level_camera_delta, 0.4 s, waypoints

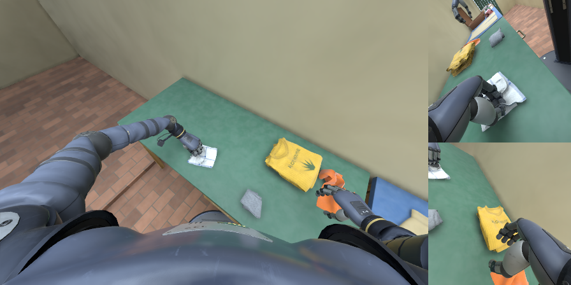R 390 546 84, -1 99 14, -7 -14 99, 45, tips 14 17 124, 21 77 125, 4 77 125, -13 77 122, -28 79 109. L -112 707 367, 8 100 -4, -88 9 46, 0, tips 16 -43 121, 21 -55 124, 4 -59 124, -13 -56 122, -28 -58 109. Base. Head 3 58. Camera 1528, 0 85 53, 100 0 0

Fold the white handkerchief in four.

R500500500500500500501t500500500i500501500r500500500l500500500 L502500500t501494499i499504499m500501499r500502500l500502500 B500500500 E499500
